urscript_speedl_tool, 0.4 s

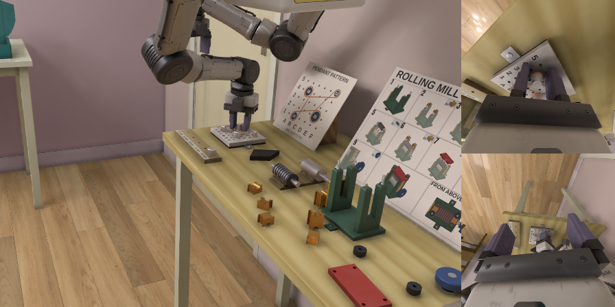R -104 323 1585, 0 100 0, 70 0 72, 94. L 58 512 1423, 0 100 0, 95 0 -31, 32. Base. Camera 1342, 2 39 92, 100 -6 0

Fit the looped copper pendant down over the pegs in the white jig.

speedl(in_tool([0.000, 0.000, 0.000, 0.00, 0.00, 0.00]), a=5) # right
rq_move(0) # right
speedl(in_tool([-0.008, 0.000, -0.083, 0.00, 0.00, 0.00]), a=5) # left
rq_move(169) # left
set_base([0.000, 0.000, 0.000])
